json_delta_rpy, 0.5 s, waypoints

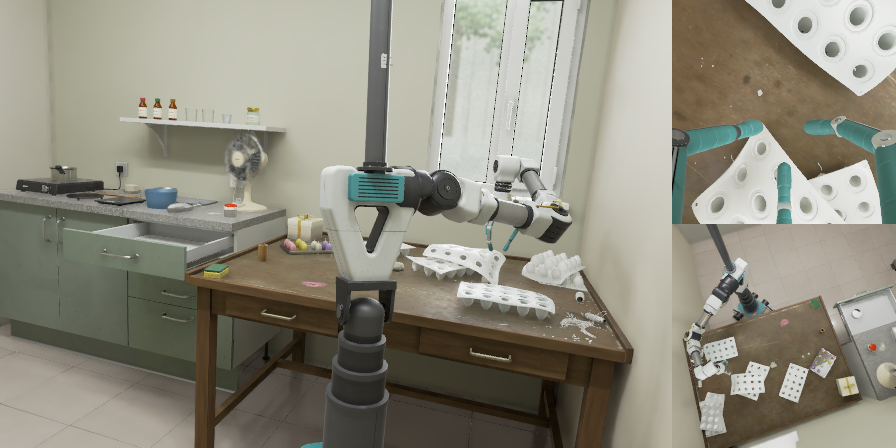R 371 -663 162, 0 0 -100, 55 84 0, 50, tips 0 -32 200, 27 16 200, -27 16 199. Base. Camera -1082 462 509, 93 -32 -17, -32 -95 7

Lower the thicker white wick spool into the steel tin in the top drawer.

{"arm": {"position": {"x": 0.2, "y": 0.2, "z": 0.1}, "rotation": {"roll": -0.1, "pitch": 0.1, "yaw": 0.0}, "thumb": {"thumb_x": 0.0, "thumb_y": 0.1, "thumb_z": 0.0}, "index": {"index_x": -0.1, "index_y": 0.6, "index_z": -0.2}, "middle": {"middle_x": -0.1, "middle_y": 0.2, "middle_z": 0.1}}, "base": {"forward": -28.9, "left": -38.3, "turn_left": -1.2}}
